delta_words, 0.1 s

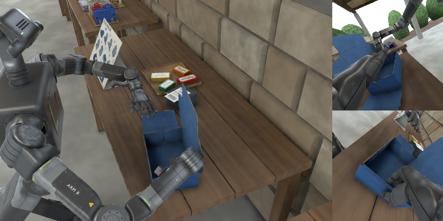R -11 911 761, 0 100 0, -30 0 95, 4, tips 15 35 124, 20 55 125, 4 54 125, -12 52 122, -27 52 109. L -172 859 1059, 4 84 -54, -38 51 77, 28, tips 55 -104 74, 26 -140 102, 4 -153 102, -18 -145 97, -40 -123 85. Base. Camera 973, -4 61 79, 100 6 0

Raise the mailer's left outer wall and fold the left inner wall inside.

R right 10 down 1 near 6 tipaway 0 close 4t501519493i500487495m500496498r500497499l500500500 L right 0 open 1t500500500i500496495m500499501r500500500l500500500 B500500500
